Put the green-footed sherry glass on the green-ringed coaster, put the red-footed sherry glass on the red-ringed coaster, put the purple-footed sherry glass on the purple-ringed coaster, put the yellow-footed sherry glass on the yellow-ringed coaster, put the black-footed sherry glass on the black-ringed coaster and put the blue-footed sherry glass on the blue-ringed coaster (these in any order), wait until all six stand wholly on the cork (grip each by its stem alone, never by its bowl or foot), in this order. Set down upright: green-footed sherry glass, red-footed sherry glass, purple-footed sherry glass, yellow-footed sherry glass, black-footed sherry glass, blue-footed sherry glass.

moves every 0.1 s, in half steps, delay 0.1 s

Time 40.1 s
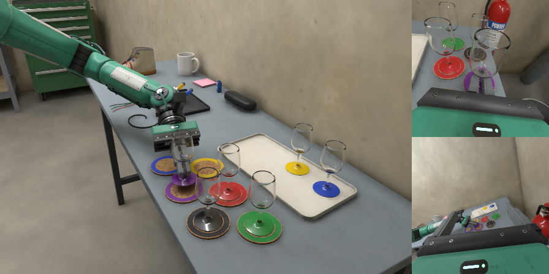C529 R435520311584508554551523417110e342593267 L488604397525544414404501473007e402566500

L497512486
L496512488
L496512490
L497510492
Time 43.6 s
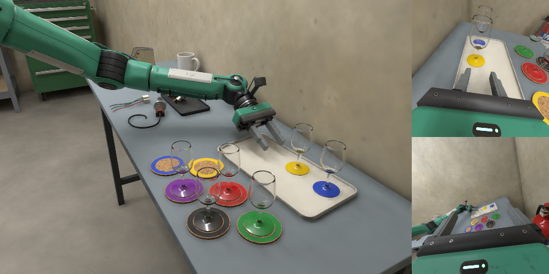C529 R436520311584508554551523417110e342593267 L549606431545543422413500450044e432568475

L516506483
L507502488
L501500492
hold
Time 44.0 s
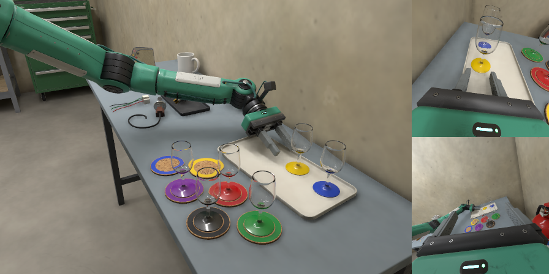C529 R435520311584508554551523417110e342593267 L553608428546543422414500449044e435568472

hold
hold
L504496486
L511496472
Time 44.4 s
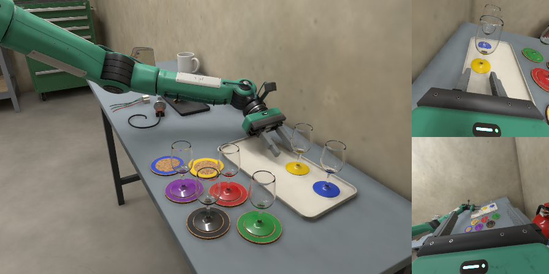C529 R435520311584508554551523417110e342593267 L553608427546543422414501449044e435568472

L520498456
L525498450
L521498455
L516498467
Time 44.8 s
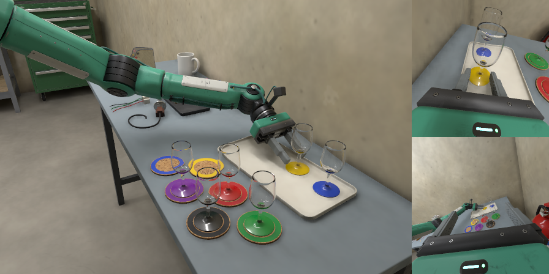C529 R436520311584508554551523417110e342593267 L558608417546543422414500449044e441568463

L508498480
L503496488
hold
hold
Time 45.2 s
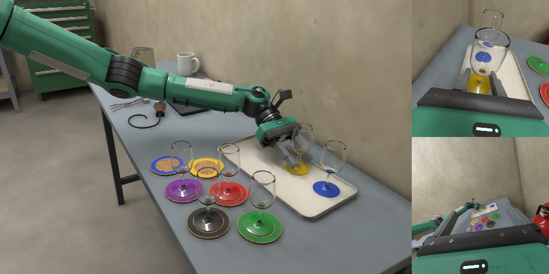C529 R435520311584508554551523417110e342593267 L560608414546543422414500449044e443567460

L498496499500500500460
L498496499500500500460
L496496498500500500460
L496498500
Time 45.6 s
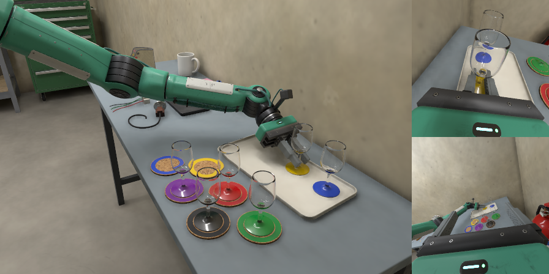C529 R435520311584508554551523417110e342593267 L560608414546543422414500449007e443567460

hold
hold
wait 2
L496488498
L494478500
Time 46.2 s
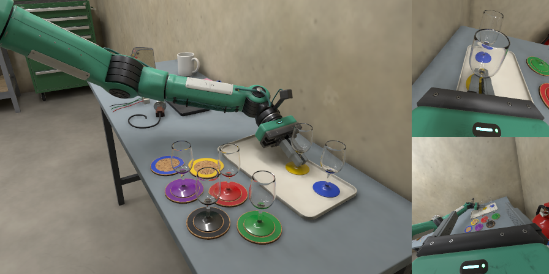C529 R435520311584508554551523417110e342593267 L560608414546543422414500449007e443567460

L487464501
L473460502
L452462506
L432466508e445506570
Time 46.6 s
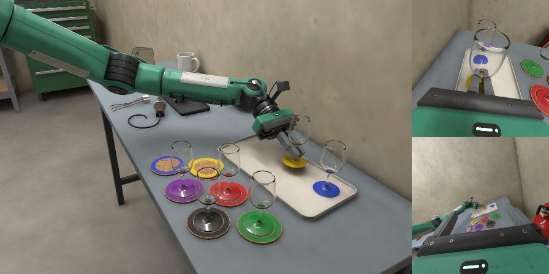C529 R435520311584508554551523417110e342593267 L555601415546544423414501449007e437567470

L411476511e431506578
L398486510
L395496508
L392502510
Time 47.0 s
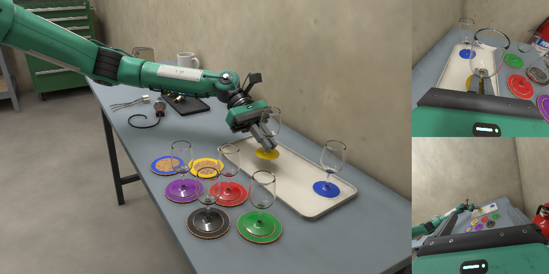C529 R435519311584508554551523417110e342593267 L535598417546544423414501449007e421566488

L394508510
L396512511
L400514511
L409514510e431500532
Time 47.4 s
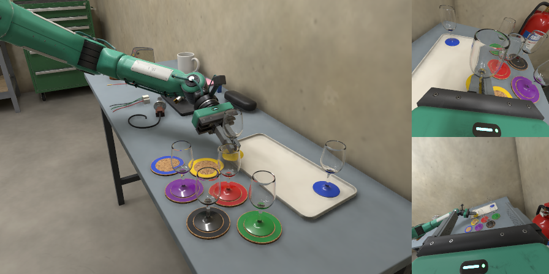C529 R435520311584508554551523417110e342593267 L513601419546544423414501449007e405562501

L430512508
L448510505
L471504503
L485500500
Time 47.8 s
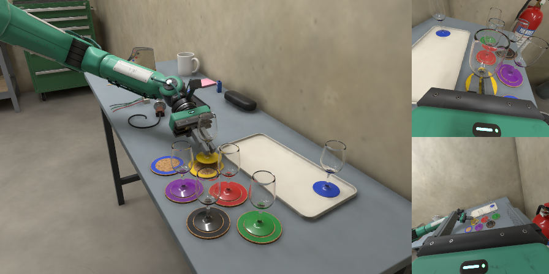C529 R435520311584508554551523417110e342593267 L502603420546544423414501449007e395562504

L494498500
hold
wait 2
L499504493
L497510486
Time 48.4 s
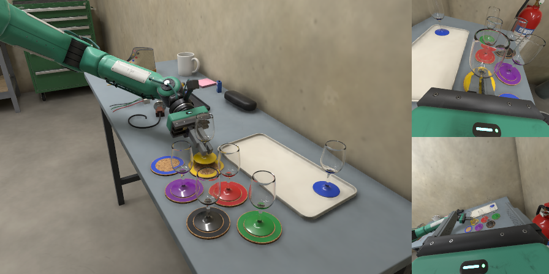C529 R435520311584508554551523417110e342593267 L502603420546544423414501449007e395563504

L497514486
L500512489
L499512491
L500508494
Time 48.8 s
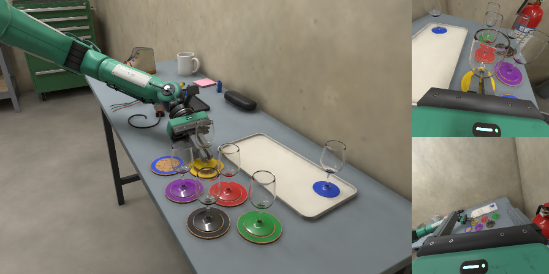C529 R435520311584508554551523417110e342593267 L502606418546544423414501450007e396564503

L498504495
L496502498
hold
hold
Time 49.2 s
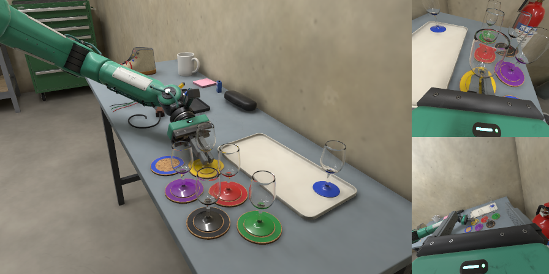C529 R435519311584508554551523417110e342593267 L502608417546543423414501449007e396566502

L498502499500500500537
hold
hold
hold
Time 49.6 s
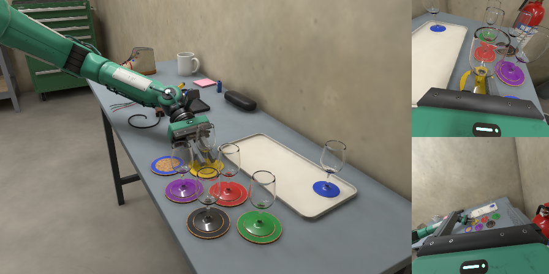C529 R435520311584508554551523417110e342593267 L502609417546543422414501449032e396566502

hold
hold
L495494507
L492492514
L488488530
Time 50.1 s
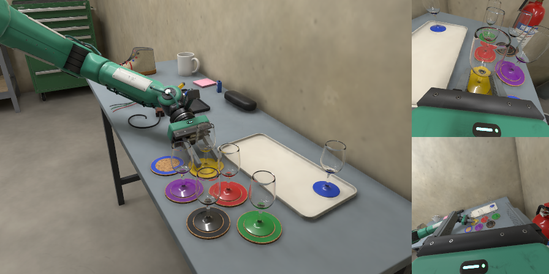C529 R435520311584508554551523417110e342593267 L502608418546543423414501449044e395566502

L487484547500498500500
L494486556
L508486553500498500500
L527488544500496500500
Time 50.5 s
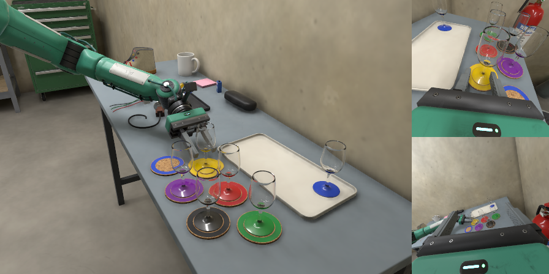C529 R435519311584508554551523417110e342593267 L501606428547544423414501449044e390564505

L546488530500494500500
L566488514500492500500
L581490497500492500500
L592492482500492500500
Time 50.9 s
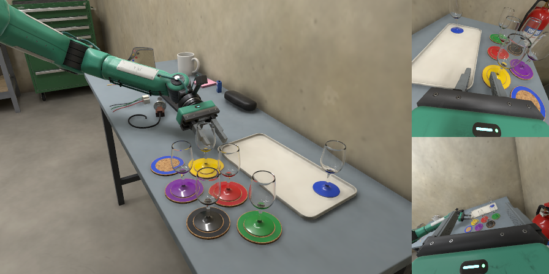C529 R435520311584508554551523417110e342593267 L512604433550543425417500445044e399564502

L595494468503492499500
L595496459503492499500
L593498452500492500500
L589502446500492500500
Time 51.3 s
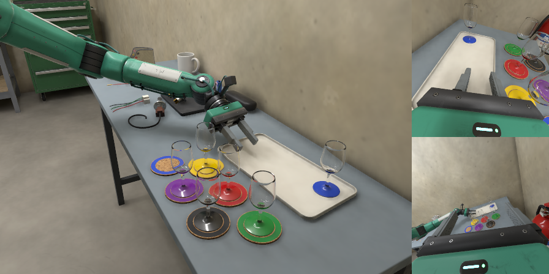C529 R436520311584508554551523417110e342593267 L531603427553544428419500441044e413565494

L587504441501492498500
L582508439503492499500
L575510438502494501500
L560510445500496500500
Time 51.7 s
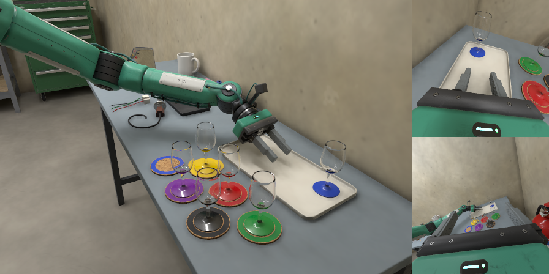C529 R435520311584508554551523417110e342593267 L550605416557544430423500437044e429569478

L545510454
L529508467
L515504478
L505500489
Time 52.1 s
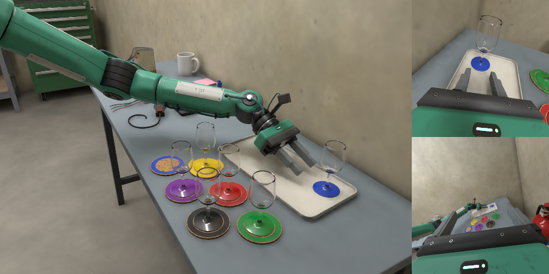C529 R436520311584508554551523417110e342593267 L561608406558543431423500436044e439570462

hold
hold
L498496499
hold
L503496493
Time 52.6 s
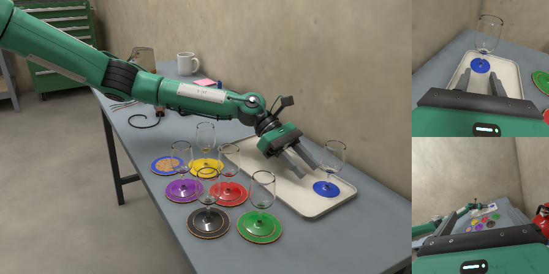C529 R435520311584508554551523417110e342593267 L562608405558544431424500435044e440570461

L511496483
L521498470500498500500
L530500458
L531498457
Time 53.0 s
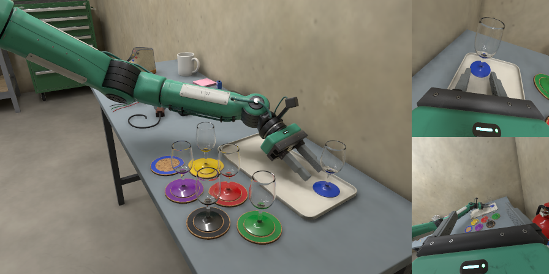C529 R435520311584508554551523417110e342593267 L565608402558543431424500435044e442570457

L525496465503500499500
L516498476
L508496486
L502496494
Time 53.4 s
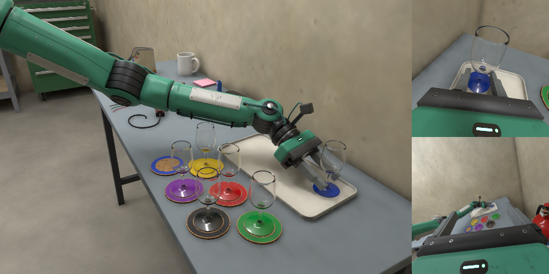C529 R435520311584508554551523417110e342593267 L571609394558544432424500435044e449567446

hold
hold
L496496498500500500460
L496496498500500500460
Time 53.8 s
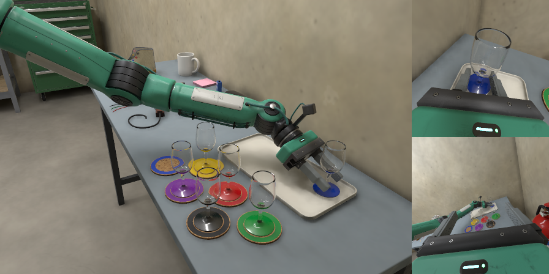C529 R435520311584508554551523417110e342593267 L572609393558544432424500435042e449567445

L496496498500500500468
hold
hold
hold
L496486500
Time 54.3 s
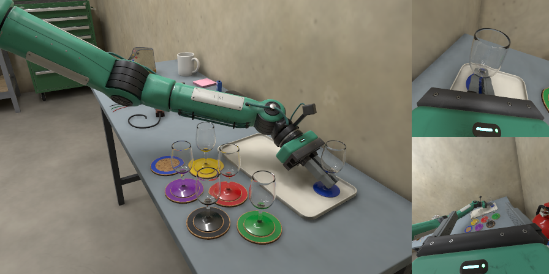C529 R435520311584508554551523417110e342593267 L572609393558544432424500435007e449567445

L494474504
L487464510
L478456517500502500500
L463454528498504499500
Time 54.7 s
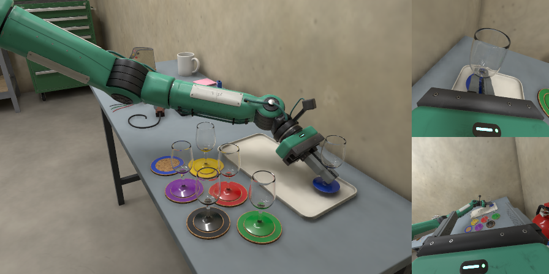C529 R436520311584508554551523417110e342593267 L570604395558544432424500435007e447566452

L446456541498506499500
L431464552500508500500e454504585
L422470557500510500500
L417480559498510499500
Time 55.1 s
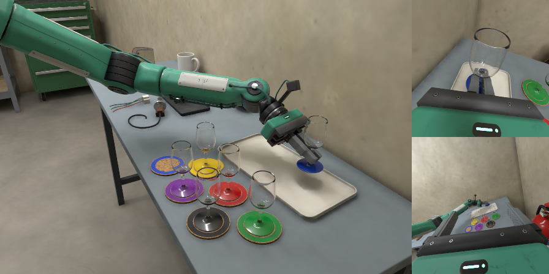C529 R435520311584508554552523417110e342593267 L561596402556544430422501438007e440566467

L415486560498510499500
L412490561500510500500
L413494559500510500500
L411498558500512500500
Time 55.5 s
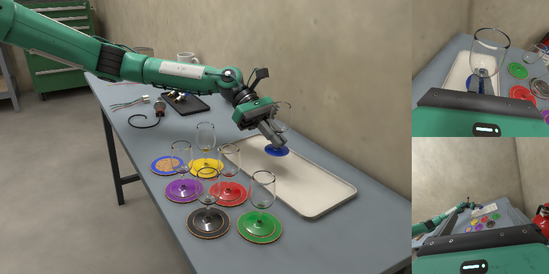C529 R435519311584508554551523417110e342593267 L541593416551544426417501444007e423562490

L411500554500512500500
L409500553500512500500e432490550
L407502548498512499500
L404504543498514499500
